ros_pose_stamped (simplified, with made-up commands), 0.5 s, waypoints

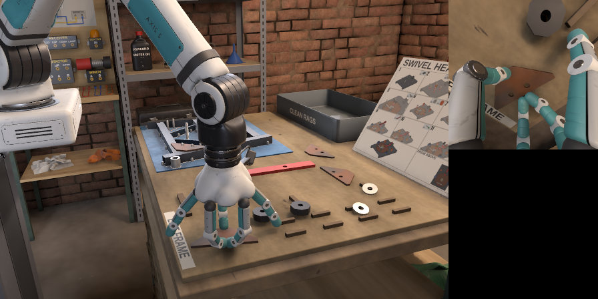R 418 -425 24, 1 4 -100, -19 -98 -5, 30, tips 0 -44 145, 97 -32 141, 5 11 143, -8 11 141, -99 -32 140. Base. Camera 258 -982 394, 26 91 -33, 96 -29 -4
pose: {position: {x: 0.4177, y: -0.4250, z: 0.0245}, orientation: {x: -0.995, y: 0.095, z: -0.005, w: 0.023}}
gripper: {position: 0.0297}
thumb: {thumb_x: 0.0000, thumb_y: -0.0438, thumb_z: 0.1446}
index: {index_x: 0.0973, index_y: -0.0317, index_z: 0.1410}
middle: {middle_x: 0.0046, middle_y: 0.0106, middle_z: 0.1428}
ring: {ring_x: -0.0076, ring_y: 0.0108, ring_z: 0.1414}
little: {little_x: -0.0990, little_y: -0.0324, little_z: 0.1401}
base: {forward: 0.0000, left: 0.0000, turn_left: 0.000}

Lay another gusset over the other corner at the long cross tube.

pose: {position: {x: 0.4179, y: -0.4238, z: 0.0424}, orientation: {x: -0.995, y: 0.094, z: -0.003, w: 0.022}}
gripper: {position: 0.0151}
thumb: {thumb_x: 0.0000, thumb_y: -0.0198, thumb_z: 0.1356}
index: {index_x: 0.0900, index_y: -0.0291, index_z: 0.1445}
middle: {middle_x: -0.0044, middle_y: -0.0064, middle_z: 0.1298}
ring: {ring_x: 0.0004, ring_y: -0.0012, ring_z: 0.1324}
little: {little_x: -0.0918, little_y: -0.0296, little_z: 0.1443}
